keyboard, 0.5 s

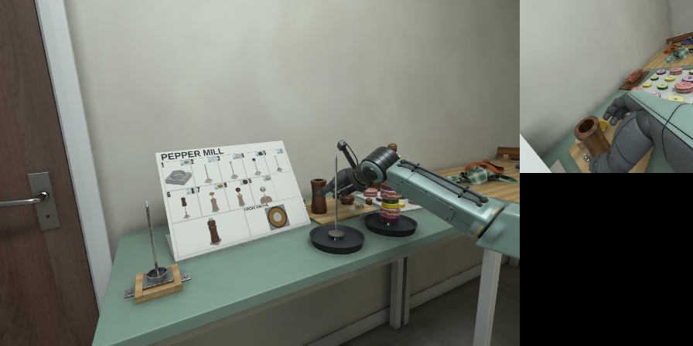R 217 230 829, -62 58 54, 65 0 76, 74, tips 19 9 149, 31 103 150, 8 102 150, -14 49 79. Base. Camera 325, -1 19 98, 100 6 0

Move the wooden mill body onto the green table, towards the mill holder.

> a4 f8 w2
